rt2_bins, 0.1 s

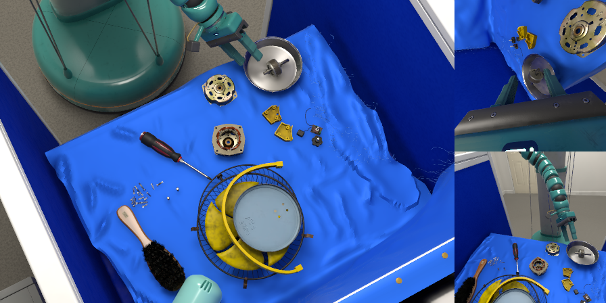R 572 224 101, 70 37 -61, -41 -50 -77, 54. Camera 1124 -160 1638, -23 14 -96, 46 89 2

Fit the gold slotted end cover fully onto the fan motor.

0 127 124 127 117 122 136 107
